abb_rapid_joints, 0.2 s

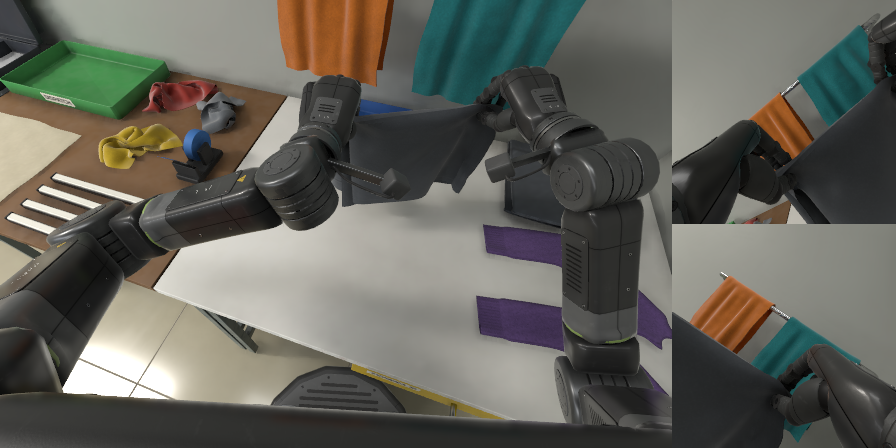R joints 18 23 -2 128 22 -59 10, 519 -215 1114, 70 15 -70, 69 15 71, 2, tips 17 35 124, 22 53 126, 7 52 127, -13 47 122, -27 49 110. L joints 54 23 -66 126 -13 -85 64, 484 5 1113, 70 -13 -71, -70 12 -71, 3, tips 15 -32 124, 21 -51 126, 3 -50 126, -12 -48 122, -28 -88 110. Torso joints 353. Base. Head 3 56. Camera 64 5 1433, 55 3 -83, 5 -100 0
T_ROB_R: MoveAbsJ [18.4,23.3,-2.5,128.0,21.9,-59.0,9.8], vmax, fine, tool0;
T_ROB_R: g_MoveTo 2.0;
T_ROB_R: Set_thumb [17.4,35.4,124.0];
T_ROB_R: Set_index [22.2,53.0,126.4];
T_ROB_R: Set_middle [7.1,51.7,127.0];
T_ROB_R: Set_ring [-12.8,47.4,122.0];
T_ROB_R: Set_little [-27.2,49.1,109.5];
T_ROB_L: MoveAbsJ [54.0,22.8,-65.8,126.4,-12.9,-85.3,64.1], vmax, fine, tool0;
T_ROB_L: g_MoveTo 3.3;
T_ROB_L: Set_thumb [14.9,-32.3,124.3];
T_ROB_L: Set_index [21.4,-51.2,125.9];
T_ROB_L: Set_middle [3.0,-50.1,126.0];
T_ROB_L: Set_ring [-12.4,-48.1,121.9];
T_ROB_L: Set_little [-27.5,-87.6,109.7];
Set_torso [353.2];
Set_base [0.0,0.0,0.0];
Set_head [3.0,55.9];

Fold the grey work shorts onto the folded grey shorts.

T_ROB_R: MoveAbsJ [18.3,23.5,-2.2,127.8,22.2,-58.7,9.8], vmax, fine, tool0;
T_ROB_R: g_MoveTo 0.0;
T_ROB_R: Set_thumb [19.3,69.8,107.1];
T_ROB_R: Set_index [18.6,30.3,115.5];
T_ROB_R: Set_middle [5.0,38.6,119.7];
T_ROB_R: Set_ring [-12.8,48.2,121.9];
T_ROB_R: Set_little [-27.1,49.1,109.5];
T_ROB_L: MoveAbsJ [54.0,22.8,-65.8,126.3,-12.8,-85.2,64.0], vmax, fine, tool0;
T_ROB_L: g_MoveTo 0.0;
T_ROB_L: Set_thumb [19.4,-67.8,107.7];
T_ROB_L: Set_index [18.5,-27.7,114.5];
T_ROB_L: Set_middle [4.9,-39.2,120.0];
T_ROB_L: Set_ring [-12.2,-47.6,121.7];
T_ROB_L: Set_little [-27.1,-88.8,109.7];
Set_base [11.9,-11.0,-3.5];
